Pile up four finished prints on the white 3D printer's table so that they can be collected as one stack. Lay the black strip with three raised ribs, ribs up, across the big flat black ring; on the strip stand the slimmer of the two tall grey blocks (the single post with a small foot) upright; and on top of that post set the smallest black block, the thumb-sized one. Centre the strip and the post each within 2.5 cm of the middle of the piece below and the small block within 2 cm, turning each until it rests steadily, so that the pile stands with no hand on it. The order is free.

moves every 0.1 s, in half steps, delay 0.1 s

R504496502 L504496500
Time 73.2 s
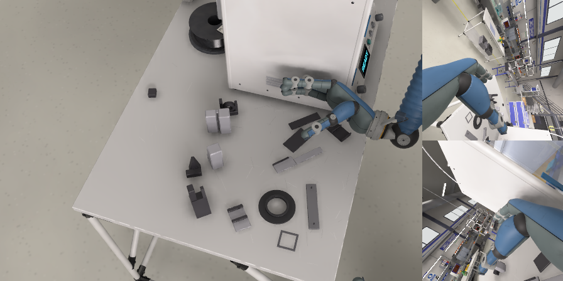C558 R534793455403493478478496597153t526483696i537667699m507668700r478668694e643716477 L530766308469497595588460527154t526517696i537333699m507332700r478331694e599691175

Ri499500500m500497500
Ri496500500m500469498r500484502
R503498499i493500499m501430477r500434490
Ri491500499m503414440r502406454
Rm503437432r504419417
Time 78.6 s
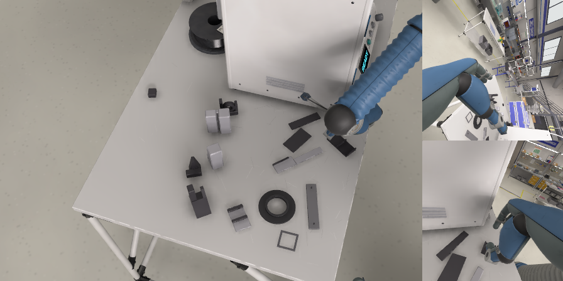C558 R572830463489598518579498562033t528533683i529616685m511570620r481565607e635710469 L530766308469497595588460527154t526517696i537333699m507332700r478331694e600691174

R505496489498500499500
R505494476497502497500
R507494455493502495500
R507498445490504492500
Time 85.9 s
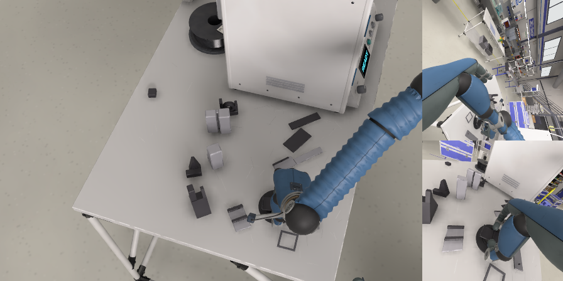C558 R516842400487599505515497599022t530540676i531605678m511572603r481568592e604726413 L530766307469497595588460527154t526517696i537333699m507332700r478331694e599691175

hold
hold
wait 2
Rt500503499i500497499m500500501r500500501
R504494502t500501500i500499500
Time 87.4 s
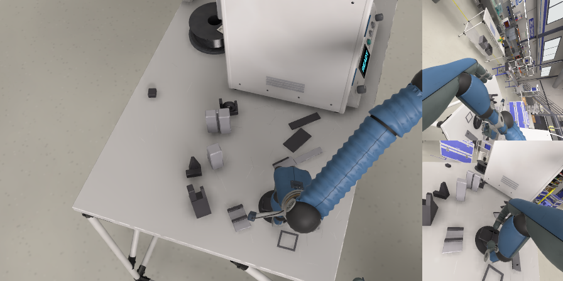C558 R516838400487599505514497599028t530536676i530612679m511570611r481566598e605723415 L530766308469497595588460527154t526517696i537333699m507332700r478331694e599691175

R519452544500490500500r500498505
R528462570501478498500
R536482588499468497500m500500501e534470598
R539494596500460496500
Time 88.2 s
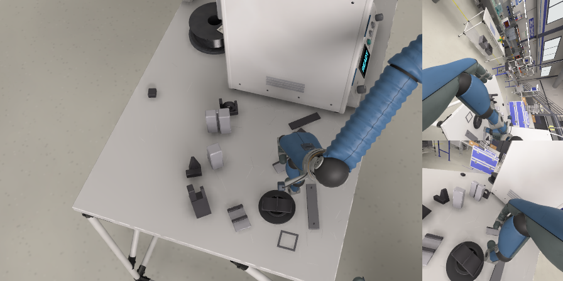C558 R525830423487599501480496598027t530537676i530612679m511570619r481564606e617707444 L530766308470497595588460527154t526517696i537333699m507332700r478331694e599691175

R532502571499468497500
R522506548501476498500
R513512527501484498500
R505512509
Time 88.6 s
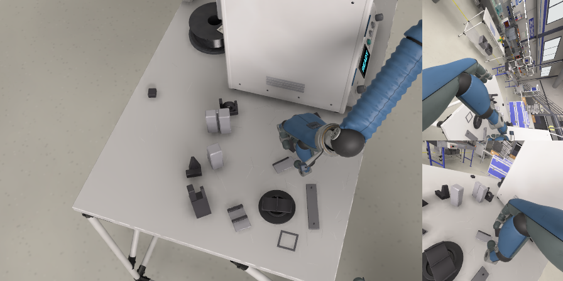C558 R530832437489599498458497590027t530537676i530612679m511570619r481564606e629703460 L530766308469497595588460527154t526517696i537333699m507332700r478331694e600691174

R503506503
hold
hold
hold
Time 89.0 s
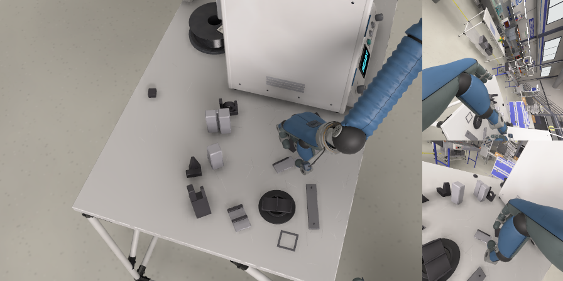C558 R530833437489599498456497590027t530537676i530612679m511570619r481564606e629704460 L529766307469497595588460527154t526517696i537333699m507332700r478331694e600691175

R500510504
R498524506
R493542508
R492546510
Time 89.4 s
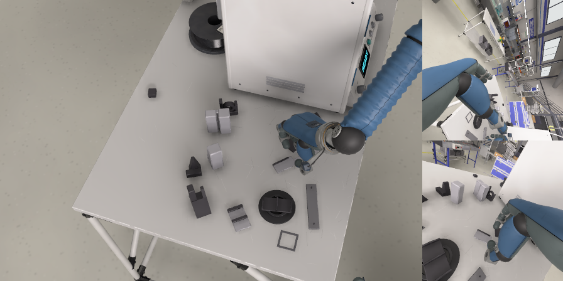C558 R530835438490599498456497590027t530537676i530612679m511570619r481564606e628705460 L530766308469497595588460527154t526517696i537333699m507332700r478331694e599691175

R494540509e484544491
R498532504
R502522501
R504518502
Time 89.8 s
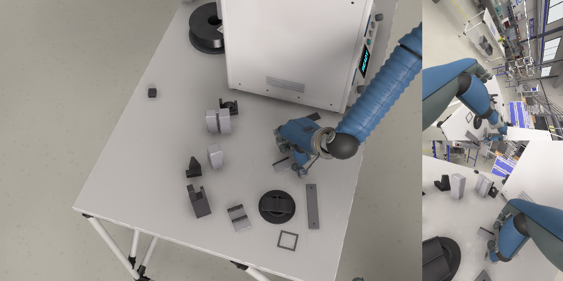C558 R528844439490599498456497590027t530537676i530612679m511570619r481564606e626712459 L530766308469497595587460527154t526517696i537333699m507332700r478331694e600691175

R504510502
hold
hold
R504498502
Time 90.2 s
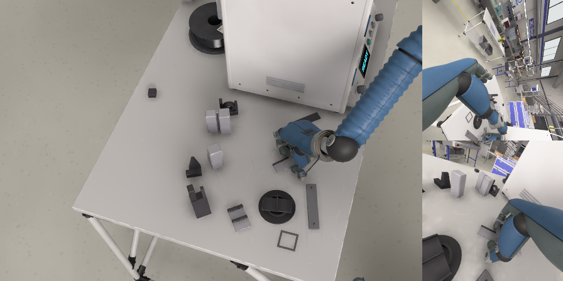C558 R528846439489599498456497590027t529538676i530612679m511570619r481564606e625713458 L530766308469497595588460527154t526517696i537333699m507332700r478331694e600691175

hold
Rt500504500i501497499
R504500502t500505500i501496500
R504502502i501495500
Rt500505500i500495500
Rt500506500i500495500
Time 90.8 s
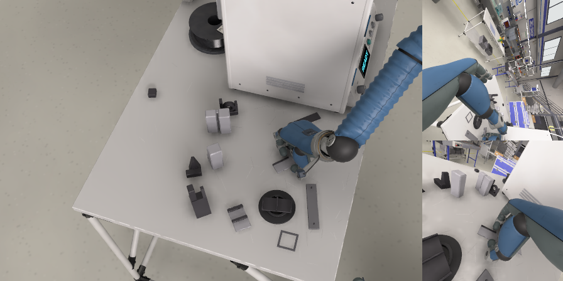C558 R528846439489599498456497590021t530542676i531607679m511570619r481564606e625713458 L530766308469497595588460527154t526517696i537333699m507332700r478331694e600691175

Ri500495500
Ri501495500
Rt500497500i500499500
Rt500499500i500498499m500500499r500500499
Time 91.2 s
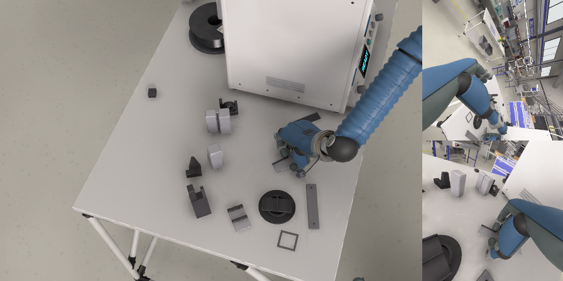C558 R528846439489599498456497590014t530546676i531603679m511570619r481564606e625713458 L530766308469497595588460527154t526517696i537333699m507332700r478331694e600691175

Rt500502499i500497498m500499495r500500495
hold
Rt501505499i501496499m500499495r500500495
Rm500500495r500500495
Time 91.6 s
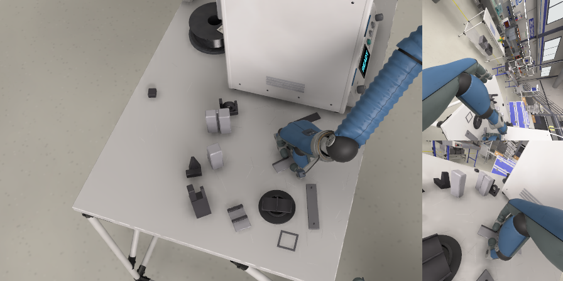C558 R528846439489599498456497590014t530546675i532602677m511569615r481564601e625713458 L530766308469497595588460527154t526517696i537333699m507332700r478331694e600691175

Rm500500495
Rt500504499i500496499m500500495r500501496
R502496501m500500495r500501496
R502492501m500500495r500501496
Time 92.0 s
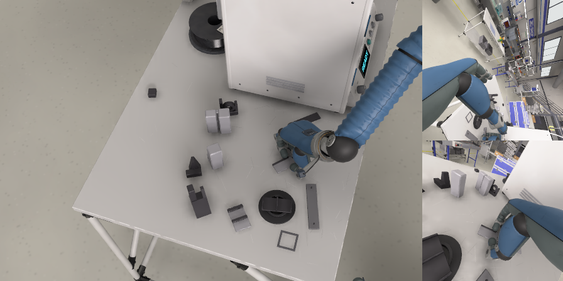C558 R528846439489599498456497590013t530546675i532602678m511569609r481565596e625713458 L530766308469497595588460527154t526517696i537333699m507332700r478331694e600691175

R504488502t501505499m500500495r500501496
R504484502
R510486502500504500500i501496499m500502497r500502498
R517490500500510500500
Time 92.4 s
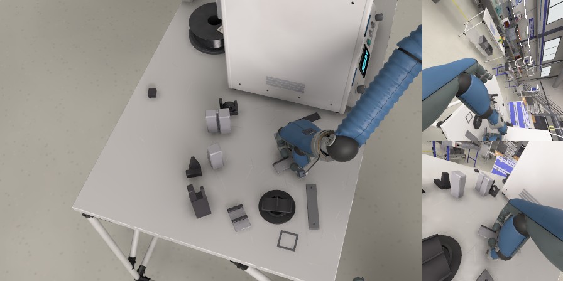C558 R528845439489599498456497590013t529546676i532601678m511569603r481566592e626712459 L530766308469497595588460527154t526517696i537333699m507332700r478331694e600691175

R531494498500518500500m500502498r500502498
R543494496500524500500
R555494497500530500500
R564494496501536498500
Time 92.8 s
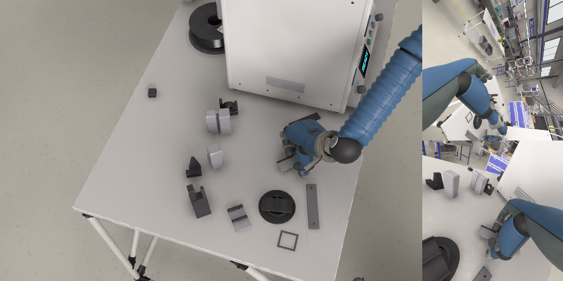C558 R534844439488599499467497595014t529546676i532601678m511572601r481569590e626711458 L530766308469497595588460527154t526517696i537333699m507332700r478331694e600691175

R569496496501540498500
R569498494499542497500e489516489
R571500494499540497500e490518492
R571502494500540496500e490520492
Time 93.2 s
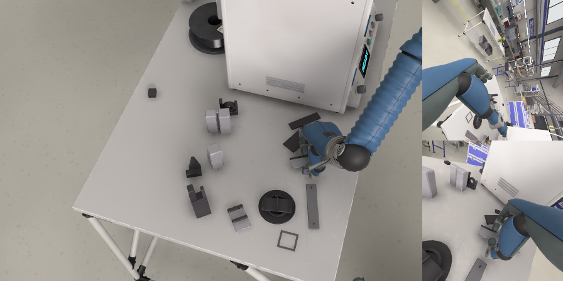C558 R544843438487599502489497599014t529546676i532601678m511572601r481569590e625711457 L530766308469497595588460527154t526517696i537333699m507332700r478331694e600691175

R569502496500540496500e490520492
R567502495500540496500
R562502497499536497500
R554502496499532497500
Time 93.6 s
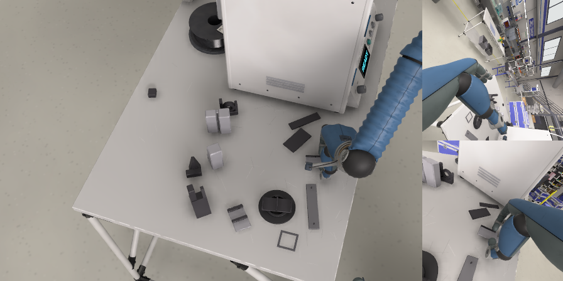C558 R556844437489599504514497599014t529546676i532601678m511572601r481569590e625713458 L530766308469497595588460527154t526517696i537333699m507332700r478331694e599691175

R540502497499524497500
R529502499500516496500
R517500500
hold
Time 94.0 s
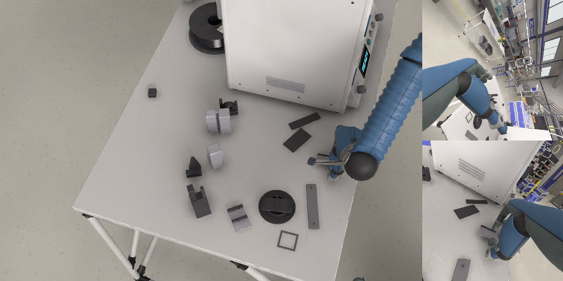C558 R564844436490599506531497595014t529546676i532601678m511572601r481569590e625715458 L530766308469497595588460527154t526517696i537333699m507332700r478331694e599691175

hold
hold
R504504502
R504508502
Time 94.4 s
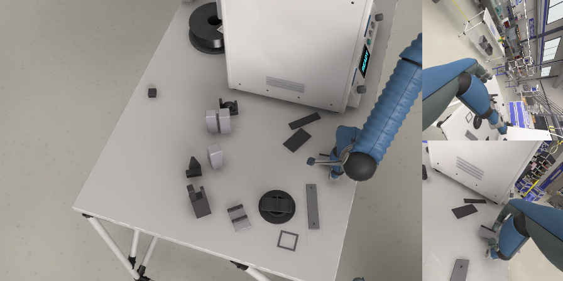C558 R565844436491599506531497595014t529546676i532601678m511572601r481569590e625715458 L530766308469497595588460527154t526517696i537333699m507332700r478331694e599691175

R502512501
R502508501t502506498
hold
hold
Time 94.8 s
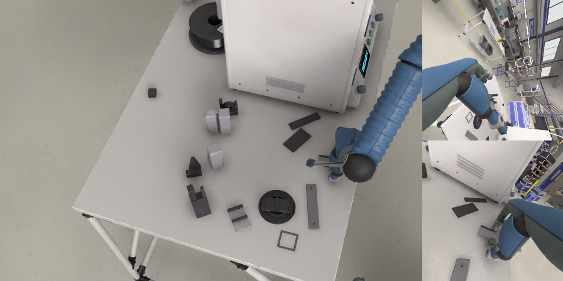C558 R565846436491599506531497595014t530546676i532601678m511572601r481569590e624716457 L530766308469497595588460527154t526517696i537333699m507332700r478331694e599691175

Rt501504499i500497500
R504500502t500501500i500499500
R504498502t500499500i500501500
Rt500498500i500502499
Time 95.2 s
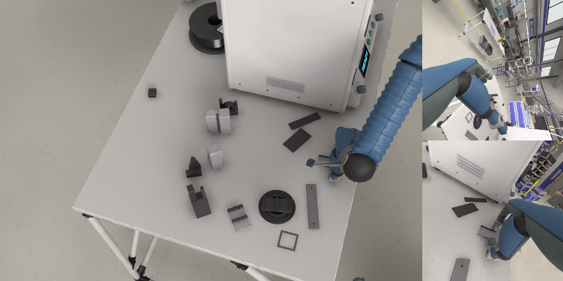C558 R565846436491599506531497595015t530546676i532602679m511572601r481569590e624716457 L530766308469497595588460527154t526517696i537333699m507332700r478331694e599691175

R504496502t500496500i500503499
R504492502t500495501i500504500
R504484502t500491502i499508500m500498508r500498507
R502472501t500494500i499507500m500499509r500498508
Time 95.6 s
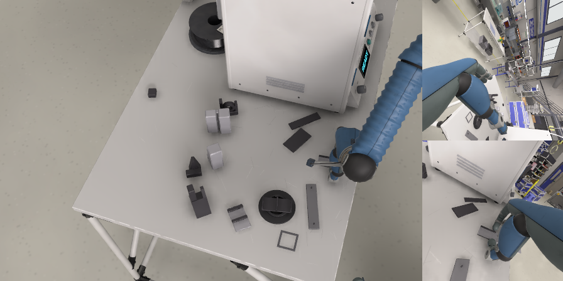C558 R565845436491599506531497595023t530540677i532607678m511571602r481568591e624715457 L530766308469497595588460527154t526517696i537333699m507332700r478331694e599691175

R498454504t500497499i499505500m500501511r500499510
R491440505t500500499m500500510r500499509
R482436508m500500509r500498508
R475442509m500499506
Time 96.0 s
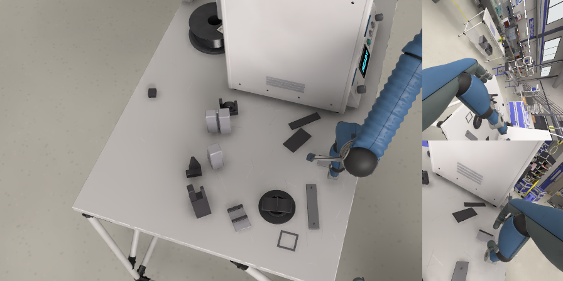C558 R563836437491599506531497595028t529537676i531612678m511570616r481565604e626709458 L530766308469497595588460527154t526517696i537333699m507332700r478331694e600691175

R479462509r500499503
hold
Rm500500501
hold
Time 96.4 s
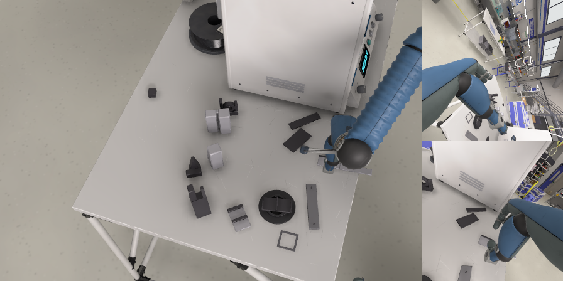C558 R560831438492599506531497595027t530537676i531612678m511570619r481564606e626707458 L530766307469497595588460527154t526517696i537333699m507332700r478331694e599691175

hold
Ri499501501
Rt500497506i498507508
Rt499483517i496523518
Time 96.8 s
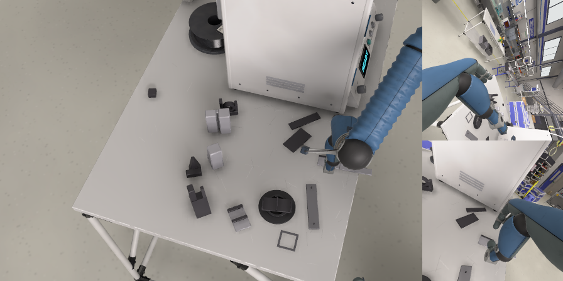C558 R560832438491599506531497595028t530537676i530612679m511570620r481564606e626707458 L530766308469497595588460527154t526517696i537333699m507332700r478331694e599691175

Rt500461521i497542519
Rt498456514i498540511
Rt498463503i500524502
Ri501510499
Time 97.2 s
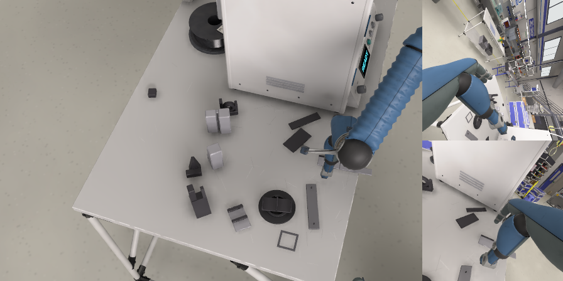C558 R560832438491599506531497595092t528496698i526658699m511570620r481564606e626707458 L530766308469497595588460527154t526517696i537333699m507332700r478331694e599691175

Rt499492499i501507499
Rt499497500i500505499
hold
hold
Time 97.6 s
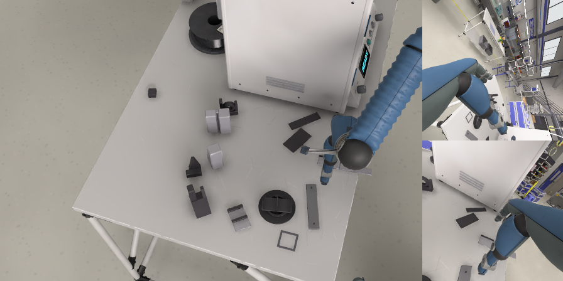C558 R560832438491599506531497595110t526482696i527666698m511570620r481564606e626707458 L530766308469497595588460527154t526517696i537333699m507332700r478331694e599691175

R493494508500498504500t500505502i500497501
R479490513501496509500t500513502i500488502e499508502
R458484524501494513500t500515502i500482502e502506505
R440478532501490518500t500513500i500485501e504504506
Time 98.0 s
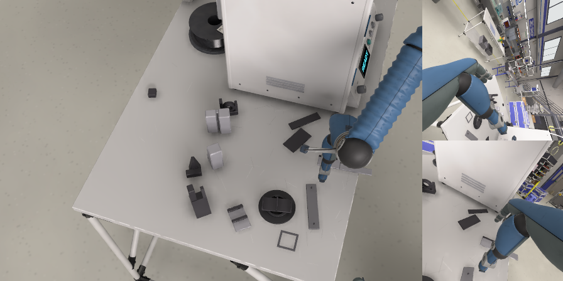C558 R556830439487599506529498596092t526494699i527654700m511570620r481564606e627707459 L530766308469497595588460527154t526517696i537333699m507332700r478331694e599691175

R422474544502488522500t500509500i500489500
R411470550502486527500t500510500i500489500
R403466553503484529500t500512500i500489500
R398464554502482531500t500510500i500489500
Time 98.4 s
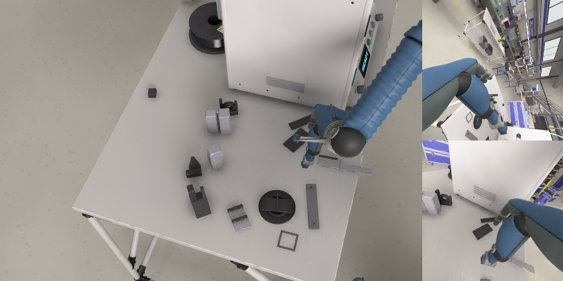C558 R541827446475597506523500597074t526505698i527641700m511570620r481564606e628706460 L530766308469497595587460527154t526517696i537333699m507332700r478331694e600691175

R398464554504482532500t500509500i500489500
R399466556504484534500t500509500i500489500
R400466554504484534500t500509500i500488500e504522512
R399466556504484534500t500509500i500488500e502528512
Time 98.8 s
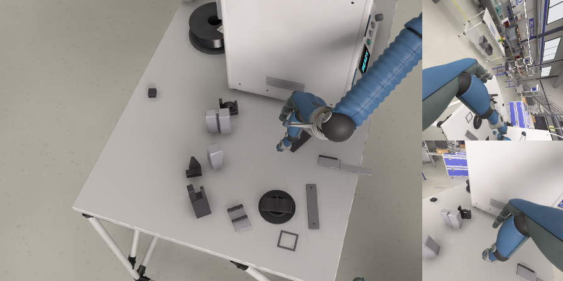C558 R521821456458591504512502599055t526517698i527627700m511570620r481564606e630706462 L530766308469497595587460527154t526517696i537333699m507332700r478331694e600691175

R400466554504484534500t500509500i500490500e501530509
R403468553504484532500t500510500e497532503
R413472549503486529500t500510500i500497500
R424472543502488527500t500500499i500497500
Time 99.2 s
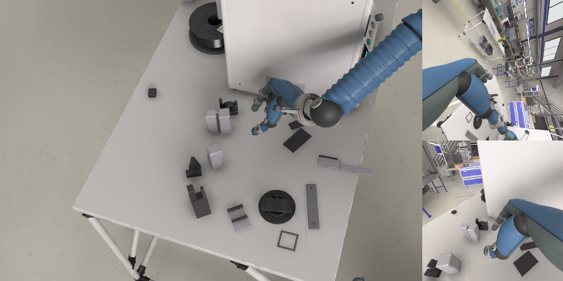C558 R499815466441581499500501600037t526530698i527616700m511570620r481564606e631710465 L530766308469497595587460527154t526517696i537333699m507332700r478331694e600691174

R446478532502492522500t500503499i500494499m500500497r500500497
R465484522502494516500t500503500i500499500m499500500r501500500
R484490513m500500501r500500501
R495492507r500500502
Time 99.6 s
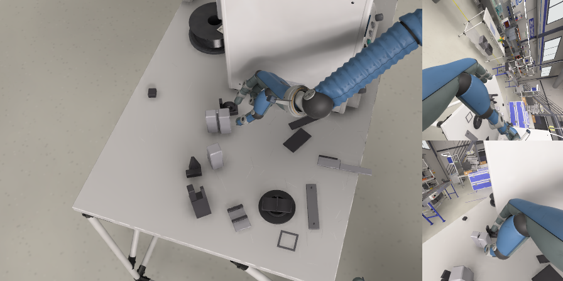C558 R490812471434575497495500600032t526533698i527613700m511570618r482564605e631712465 L530766308469497595588460527154t526517696i537333699m507332700r478331694e600691174

R502496501500500504500
hold
hold
R492502503t500504500i500496500
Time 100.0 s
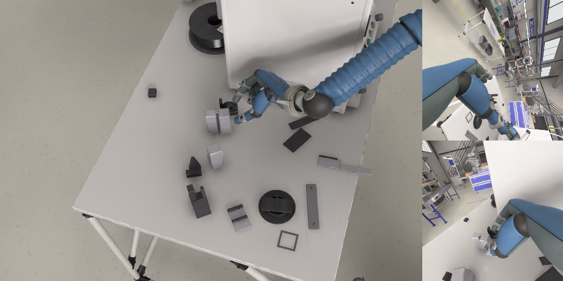C558 R490812471433574497495500600032t526535698i527614700m511570620r482564607e631713465 L530766308469497595588460527154t526517696i537333699m507332700r478331694e600691174

R480510507t500504499i500496499m500500499r500500499
R463520511t500504500i500497500m499500500r500500499
R453528515500500500500t500503500i500497500m500500499
R454532512t500501500i500500501m500500501r500500501
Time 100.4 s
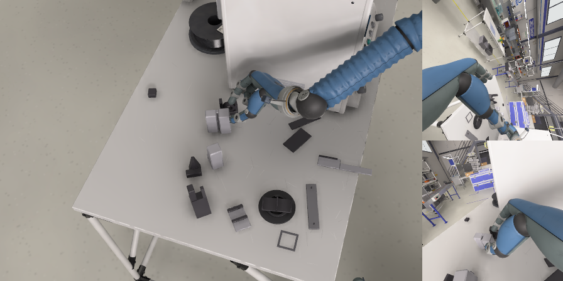C558 R485815472433574497495500600026t527539698i527611700m511570619r482565606e629715463 L530766308469497595587460527154t526517696i537333699m507332700r478331694e600691174

R465532507r500500501
R480530502
R488526502i500500499
R495514502
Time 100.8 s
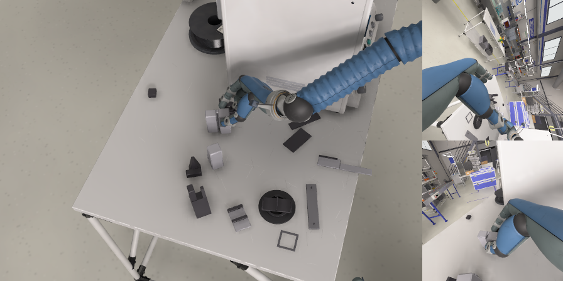C558 R477822473433574496495501600025t527539698i528611700m511570620r482565607e623724456 L530766308469497595588460527154t526517696i537333699m507332700r478331694e600691174

hold
R504498502
hold
hold
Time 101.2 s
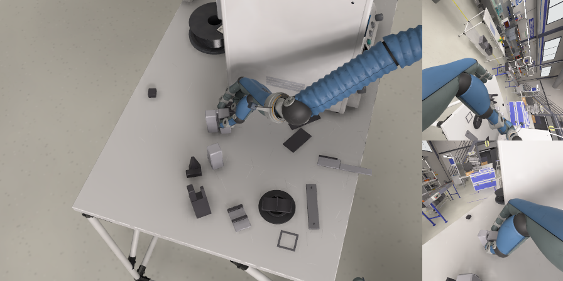C558 R477823473433574497495500600025t527539698i528611699m511570620r482565607e622725456 L530766308469497595588460527154t526517696i537333699m507332700r478331694e600691174

Rt500503500i500497500
Rt500504500
Ri500497500
Rt500503500i500497500
Rt499503500i500497500
Rt499503500i500497500
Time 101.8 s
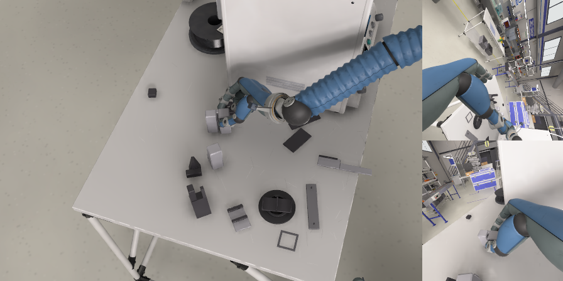C558 R477823473433574497495500600018t527544698i528607700m511570620r482565607e622725455 L530766308469497595588460527154t526517696i537333699m507332700r478331694e600691174

Rt499503500i500496500
Rt500503499i500497499m500500499r500500499
Rt501511497i501488497m500500496r500500496
Rt502520495i503481495m500499495r500500495
Rt502522494i503479494m500499495r500500495
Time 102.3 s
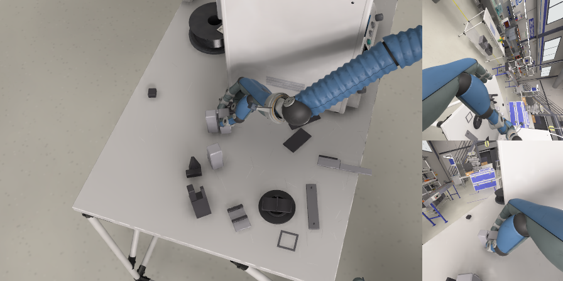C558 R477823473433574497495500600016t526546697i528605699m511570619r482565605e622725455 L530766308469497595588460527154t526517696i537333699m507332700r478331694e600691174

Rt502522494i503479494m500500495r500500495
Rm500500495r500500495
Rm500500495r500501495
Rm500500495r500501496
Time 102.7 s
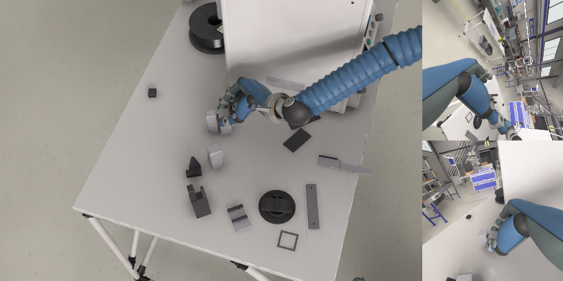C558 R477823473433574497495500600014t526547697i528604699m511570611r482565598e622725455 L530766308469497595588460527154t526517696i537333699m507332700r478331694e600691174

Rm500500495r500501496
Rm500500495r500501496
Rm500500495r500501496
hold
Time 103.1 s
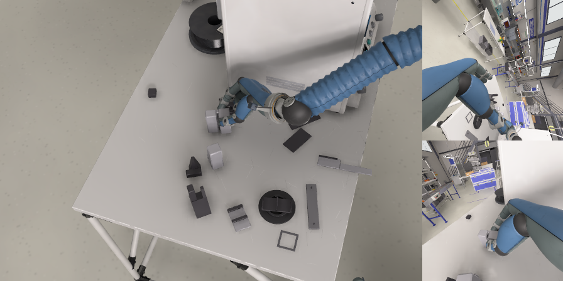C558 R477823473433574497495500600014t526547697i528605699m511570605r482566593e622725455 L530766308469497595588460527154t526517696i537333699m507332700r478331694e600691174

R506494500m500502497r500502498
hold
hold
hold
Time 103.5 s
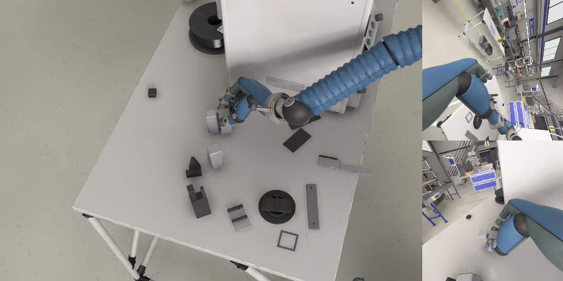C558 R477823473433574497495500600015t526547697i528605699m511571601r482568590e622725456 L530766308469497595588460527154t526517696i537333699m507332700r478331694e600691174

hold
R504486502
R507474499
R518462488500502500500
R533462472500504500500
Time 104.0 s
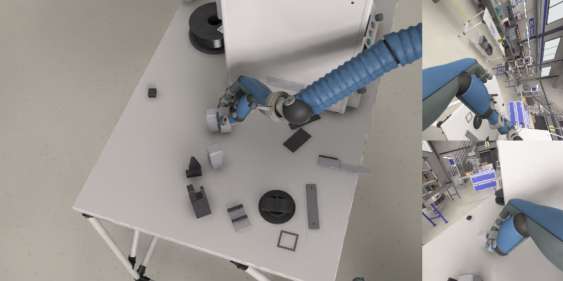C558 R477820473433574497495500600015t526547697i528605699m511572601r482568590e622723456 L530766308469497595588460527154t526517696i537333699m507332700r478331694e600691174

R552472448498506499500e503480503
R566486428498506499500e503484503
R576496410499506497500e499488497
R575500405501506498500e494488489
